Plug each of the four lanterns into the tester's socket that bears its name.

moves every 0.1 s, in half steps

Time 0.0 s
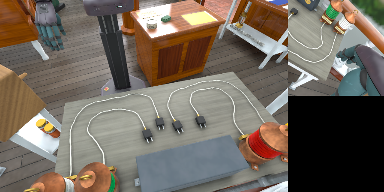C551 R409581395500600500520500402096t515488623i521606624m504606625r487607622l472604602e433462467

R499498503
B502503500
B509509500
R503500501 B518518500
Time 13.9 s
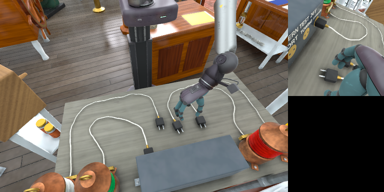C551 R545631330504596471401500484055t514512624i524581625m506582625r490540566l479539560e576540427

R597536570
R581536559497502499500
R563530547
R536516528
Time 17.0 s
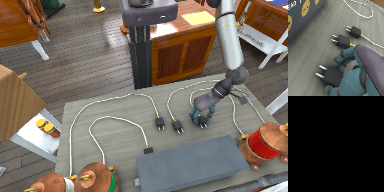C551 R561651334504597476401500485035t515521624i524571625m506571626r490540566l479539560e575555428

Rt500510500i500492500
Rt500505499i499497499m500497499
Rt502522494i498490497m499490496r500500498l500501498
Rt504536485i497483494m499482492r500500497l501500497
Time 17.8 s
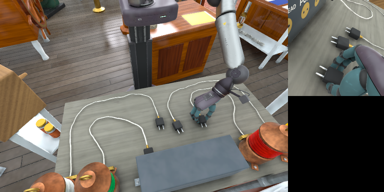C551 R561648334504597476401500485027t516526624i524568625m505568625r490540561l479539555e576554428

R471436482r500500497l500500498
R452436468500498500500
R430450453500496500500
R414470441500496500500t504539482m500479491r500501498l500501498
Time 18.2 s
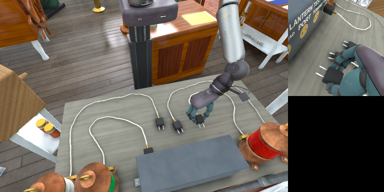C551 R553639328504597476401500483027t516526624i524568625m505567625r490540559l479540553e575546426

R407486435498494501500e473498442
R414494434e470504445
R428500437498496501500r500501498l500501499e469512446
R452502442e467512449
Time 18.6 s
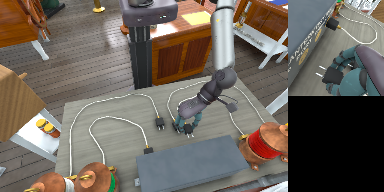C551 R539638316505597476402500481027t516526624i524568625m507568625r490542557l478541551e570546415

R473504451499498498500e471516458
R488502466r499502499
R495502483
R498500494
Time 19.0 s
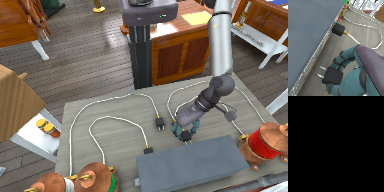C551 R537639310505597476402500480028t515525624i524568625m507568625r490543556l478541551e566548409

hold
hold
R501496493
R504496483
R504496479
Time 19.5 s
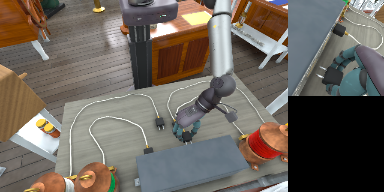C551 R537638309505597476402500480029t515524624i524568625m507568625r489543556l478541551e565549408

R501498482
R500498485
R503498486
R505498485501498502500
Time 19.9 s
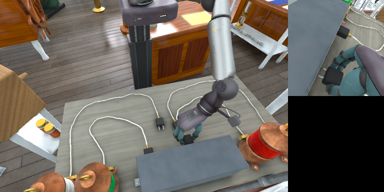C551 R538638305505597476402500480029t515524624i524568625m507568625r489543556l478541551e563550406

R506496482
R512496477501496502500
R520494474
R526496469
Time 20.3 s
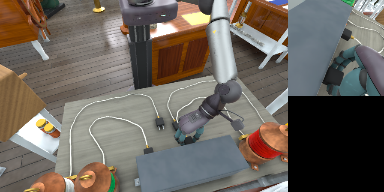C551 R538638303504597477402499480029t514524624i524568625m506569625r489543556l478541551e561552403

R529494471499498498500
R534494468
R537494465
R539494464
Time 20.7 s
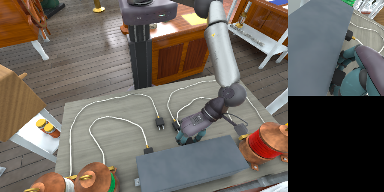C551 R539638301503598478402499482029t509526623i523570625m505571626r489543556l478541551e557554400

R538494467
R536494472
hold
hold
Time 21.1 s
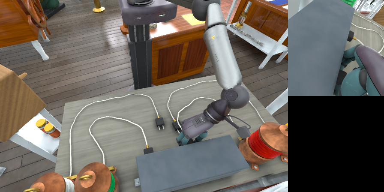C551 R540638300502598479401498483029t507528623i522572626m505572626r489543556l478541551e556555398

hold
R520496485t509529490i499480495m500480493
R506496498t503510498i500493499m500493498
R496498506t500499500i500501500m500501500
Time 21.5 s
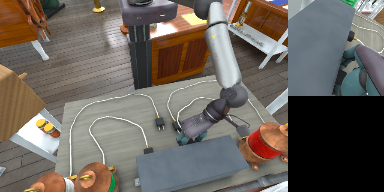C551 R540638300503597478402499481031t507527623i521573626m505574626r489543556l478541551e557554399

R489498511t500497500i500503500m501503500
R488496512t500495500i500504500m500504500
R489490511t504483500i501512499m501511499r500498504l500499504
R489470520t506485501i502511499m501508499r500499503l500499503
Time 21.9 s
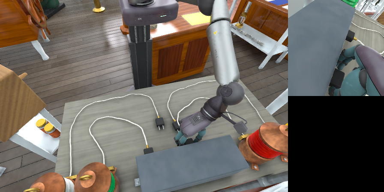C551 R539638301504597477402499479050t509517623i522582625m505582626r490542558l478541553e560551402

R490450532t506491501i502503500m501503499r500498507l501498506
R484444561497494499500r500499504l501500503
R477452585495490498500m500498500r500500504l500500503
R473476605495488498500t501501500i500498500r500500502l500500502e555442590
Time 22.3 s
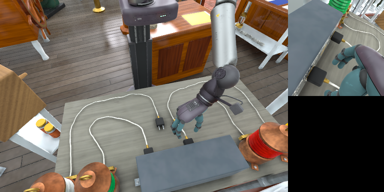C551 R536629312506597475403500475055t514512624i524582626m506582625r490541563l478540557e567541411

R471500612495488498500r500500502
R470526608496488500500r500500502
R472538599496488500500r500500502l501500501
R475544580496490500500r500499501
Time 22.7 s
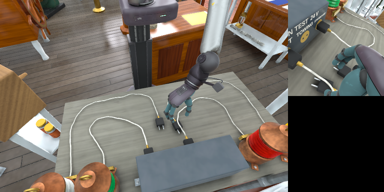C551 R532633330509596473405500468054t514512624i523581626m506582625r490541565l478540559e574535424

R482538560
R489526535497496499500r500499501l500500501
hold
hold
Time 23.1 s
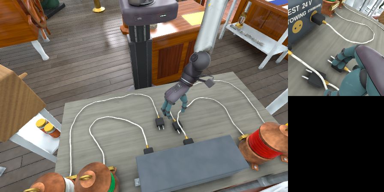C551 R530638336510595472406500466054t514512624i523581626m506582625r490540566l478539560e576536428

hold
R491506521504502500500
R485516541507502501500
R482530555510502502500
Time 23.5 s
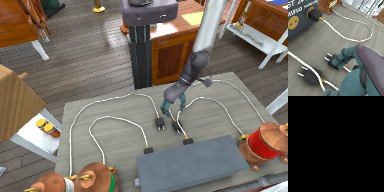C551 R529640340510596474406500466054t514512624i523581626m506582625r490540566l478540560e576535428

R484540550508502503500
R491550530
R497556503
R508544473
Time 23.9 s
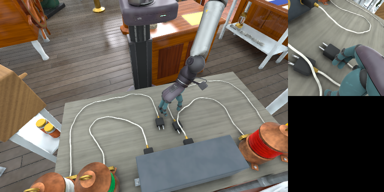C551 R528648344508597477406500467054t514512624i523581626m506582625r490540566l478540560e576540429

R514526451
R519508438
R520502435
R519500442t501500501
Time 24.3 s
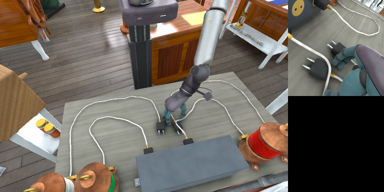C551 R532651333508597477406500467054t514512624i523581626m506582625r490540566l478540560e574546424

R515500453
R508500473t502500501
R502498488500500500500
Rt503501500
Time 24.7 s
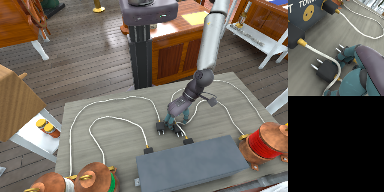C551 R533651329508597477406500467055t514511625i523581626m506582625r490540566l478540560e573549421

hold
hold
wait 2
R497474503t501502499
R495448504
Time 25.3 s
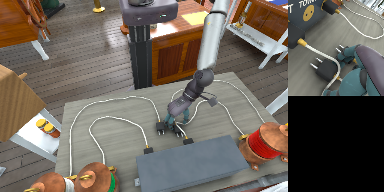C551 R533650329508597477406500467054t516512625i523581626m506582625r490540566l478540560e573548421

R484422498500506500500
R467418488500514500500t499499500
R445438471500520500500
R430464458500522500500
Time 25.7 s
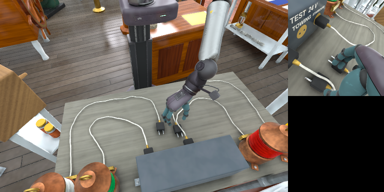C551 R529637327506597476404500473054t516513624i523581626m506582625r490540566l478540560e572539420

R429486456499520498500
R441494462499516498500
R463496479
hold
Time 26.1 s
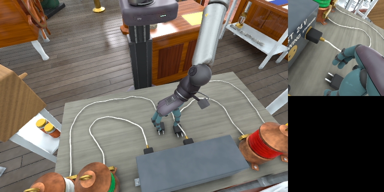C551 R518636320505597476401501483054t515512624i523581626m506582625r490540566l478540560e567539411

R496498500
hold
hold
R501520491
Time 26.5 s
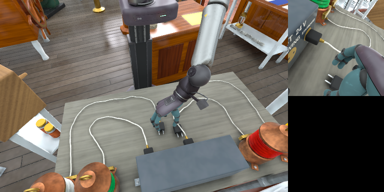C551 R518635319505597476401500483054t515512624i523581626m506582625r490540566l478540560e567539411

R506538482
R513554475499500503500
R520552476
R537536489
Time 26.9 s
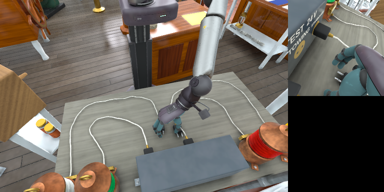C551 R521644315503597476401499483054t515512624i523581626m506582625r490540566l478540560e565548408

R551520502
R561506511499500498500
R563504517
R548512527
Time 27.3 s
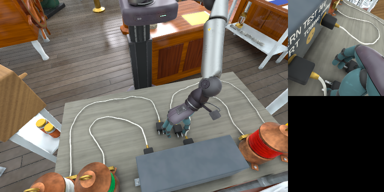C551 R531646317504597475401500484052t515515624i523581626m506582625r490540566l478540560e567551411

R530520540t499497501
R509526542t499496501
R498522536t499496500
R495516524
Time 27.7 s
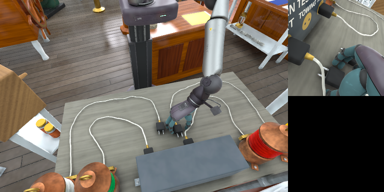C551 R533650323504597475401500484055t515512625i523581626m506582625r490540566l478540560e570552416

hold
Rt500498500
hold
Rt500499500
hold
hold
Rt501500500
R496500502
Rt500501500
Rt500501500
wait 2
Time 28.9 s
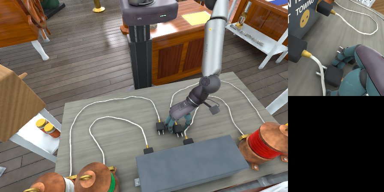C551 R533651324504597475401500483054t515512624i523581626m506581625r490540566l478540560e570553417

Rt500512500i500488500m500488500
hold
Rt501511500i500488500m500488500
Rt501511500i500494500m500489500
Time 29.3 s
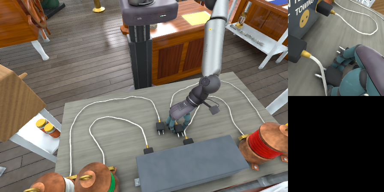C551 R533651324504597475401499483033t514522625i524570626m506570626r490540566l478540560e570553417

Rt501506499i500496499m500496499r500500499
Rt503524493i499486496m499488495r500500497l501500498
Rt505540484i497477493m499479491
Rt505544480i497475491m499477490r500500497l501500497
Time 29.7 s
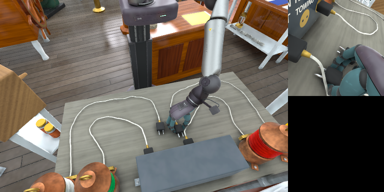C551 R533651324504597475401500483027t514525624i524567625m507567625r490540564l479540558e570553417

R494490500t504536486i497480494m499481493r500500497
R488474497t504531489i498483495m499484494r500500497l501500498e501492497
R474460489t504532489i497482495r500500497l501500498
R455456480t504533488i498481494m499483493r500500497l500500498
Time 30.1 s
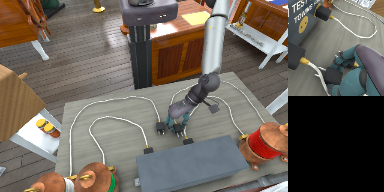C551 R531647323504597475401500483027t514525624i524567626m507567625r490540561l479540555e570551417

R437460470500498500500t504534487m499482493l500500498
R423466456500496500500t505537486i497479493m499480493r500501497l500500498
R429468445500494500500t505539484i496478493m499479492l500501498
R447470440t505537485i496479493m498480492r500501498l500501498
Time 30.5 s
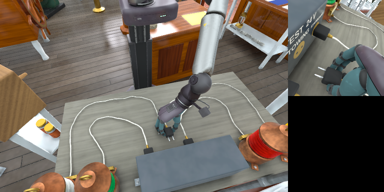C551 R519641315504597476402500481027t514525624i524566626m507567626r490540558l478540553e566546409

R470474443500496500500t504530490i498483495m498484494r500501498l500501498
R488482451t503526493i499485496m499486495
R496490465t503524493i499486496m500487495r500501499l500501499
Rt502523493i498487496m500488495r500502500
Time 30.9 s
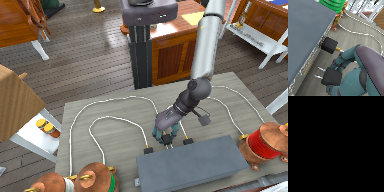C551 R517639306505597476402500480029t514523625i525566626m506567626r490541556l478541551e561546403

Rt502523494i498489496m500489496
Rt502523494
Rt503528492i498486496m499487495
R498498501t504533489i498484495m499485494
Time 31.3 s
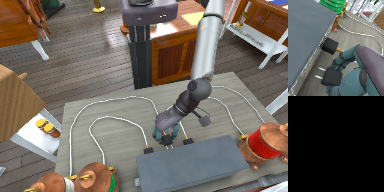C551 R517638306505597476402500480030t514522625i524566626m507567626r490543556l478542551e560546402

R498498496t504535488i497483495m499484493
R498498486
R499498481
R500498478
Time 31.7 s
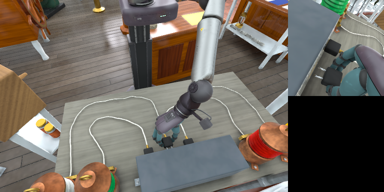C551 R517638303505597476402500480030t514522625i524566626m507567626r490543556l478542551e559547401

R501498482
R502498484501502497500
R505498485t504533489i498483495m499485494
R506496484501504497500
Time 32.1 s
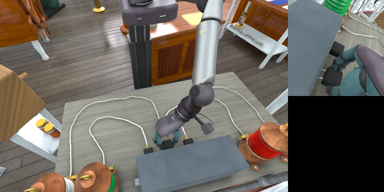C551 R518639301505597477402501481030t513522625i524567626m507567626r490543556l478542551e557548398

R512496482501504497500
R519494477t506536488i498482494m499483493
R525494472t507538486i498480493m499481492
R529496471t507539485i497479492m499480491
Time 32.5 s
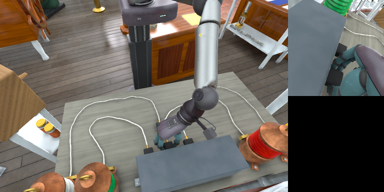C551 R518638298504597478401501484029t512523625i524567626m506568626r490543556l478542551e554550396

R532494469t507538485
R538494467
R539494464t509540484i498475492m500476490
R540494466t511542482i499473491m499474489
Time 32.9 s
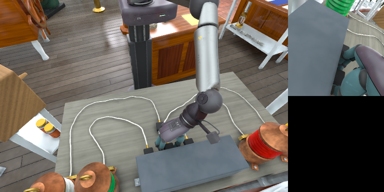C551 R520638297503598478401500486029t508526624i522570626m506571627r490543556l478542551e552552394

R538494471t511542481i499471490m499472488
R537494474t512541482m499472488
Rt513539482i497471490m501472488
Rt512538484i497472491m501473489
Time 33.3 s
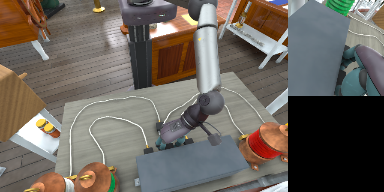C551 R520638296503598479401500487029t505528623i522571627m504572627r490543556l478542551e551553393

hold
hold
R521494487t507520495i499485497m499485496
R506496498t499500500i499500500m499499500
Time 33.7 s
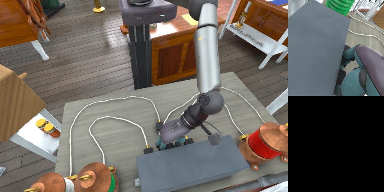C551 R520638296503598478401500486030t505528623i522572627m505573627r490543556l478542551e551553394

R494496507t500497500i499502500m499502500
R486498513t500495499i500503499m499503499
R484496513t503488500i501507499m499507499r500499502l500499501
R487490514t506485501i501511498m500512498r500498504l501497503
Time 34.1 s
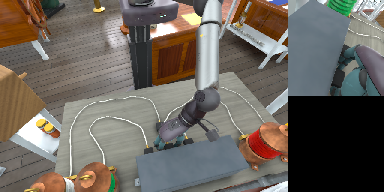C551 R519638297505597477402501483044t507520623i522578626m504580627r490542557l478541551e554550395

R486468523500500500500t507489501i502507499m501506499r500499503l501498505
R484450539498502501500t506495501i501502499m502500499r500499506
R472450568498506501500i501498500l500500502e543446545
R458464591496508500500t502500500r500499505l500501503e549454555
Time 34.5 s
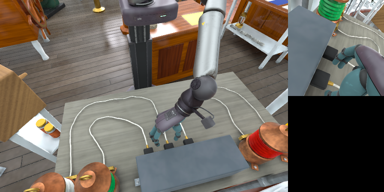C551 R516631305505597476401501485056t513512624i523582625m506582625r490541563l479539556e558542400

R448492604496510500500e545468555
R445512601494510502500t501500500l500500503e533480542
R452528587496508502500e525496533
R461528568498506501500e516502522
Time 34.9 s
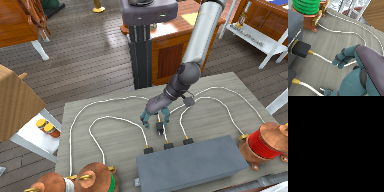C551 R507633321503596473401500490055t514512624i524582625m506582625r490540566l478539559e565538408

R476518541e510506513
R489510520500502500500e502502504
R496500506e500502500
Re500502500
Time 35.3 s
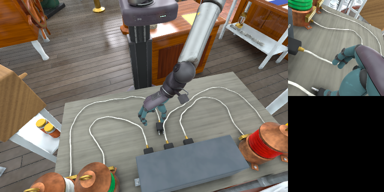C551 R505635325503596473400500491055t514512624i524582625m506582625r490540566l478539559e566538410

hold
hold
R496518491503502501500
R496536480504502500500
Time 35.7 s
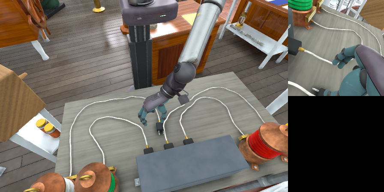C551 R505636324502596473400500491055t514512624i524582625m506582625r490540566l478539559e566539409

R495550472506502500500
R497552471
R500544478
R503532488
